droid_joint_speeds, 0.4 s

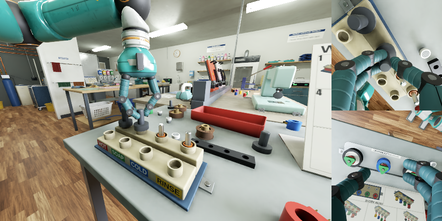R joints 102 89 -65 116 115 -101 -68, 361 -292 242, 1 0 -100, -52 86 0, 49, tips 0 -34 146, 12 33 147, -12 33 147. L joints 49 90 -29 132 -81 94 34, 316 316 101, 0 -1 -100, 93 -38 1, 6, tips 0 13 145, 12 -8 146, -12 -13 146. Torso joints 483. Base. Camera 172 67 185, 66 70 -28, 73 -68 0

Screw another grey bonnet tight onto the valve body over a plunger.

[0.00, 0.00, 0.00, 0.00, 0.00, 0.00, 0.00, 0.60, 0.000, 0.000, 0.000, 0.000, 0.000, 0.000, 0.000, 0.000, 0.000, -0.05, -0.07, 0.08, 0.01, -0.03, 0.08, -2.01, 1.00, 0.000, 0.000, 0.000, 0.000, -0.003, 0.003, 0.000, 0.000, 0.000, 0.000, 0.000, 0.000, 0.000]
